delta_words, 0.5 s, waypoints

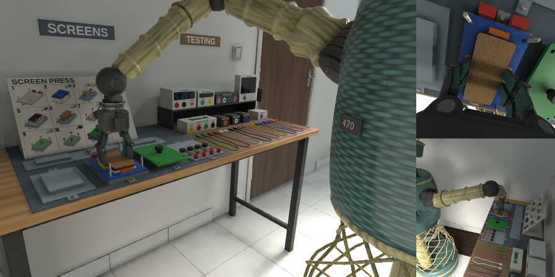R -287 306 798, -2 100 -1, 76 2 65, 68. Base. Camera 349, 1 29 96, 100 -3 0

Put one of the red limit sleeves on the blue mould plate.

R right 4 up 9 away 1 open 15 B500500500
